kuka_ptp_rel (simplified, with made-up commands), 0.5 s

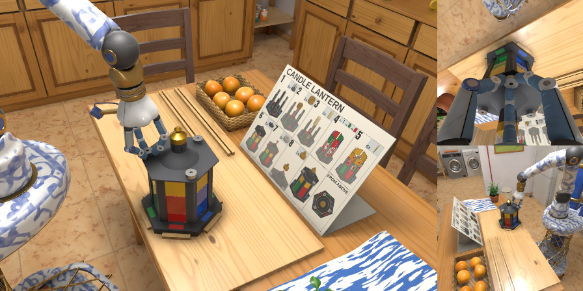R joints -34 24 -90 128 32 49 -85, 306 -251 204, 7 -11 -99, 99 16 5, 18, tips 0 -16 144, 17 8 145, -14 7 145. Torso joints 500. Base. Camera -147 -806 763, 63 48 -61, 62 -78 3

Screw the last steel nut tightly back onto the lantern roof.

PTP_REL {A1 2.43, A2 15.81, A3 -6.51, A4 -0.25, A5 15.91, A6 11.03, A7 44.78}
GRIP(2.6)
SET_index({index_x -1.0, index_y 1.0, index_z -0.1})
SET_middle({middle_x 0.2, middle_y 2.3, middle_z 0.8})
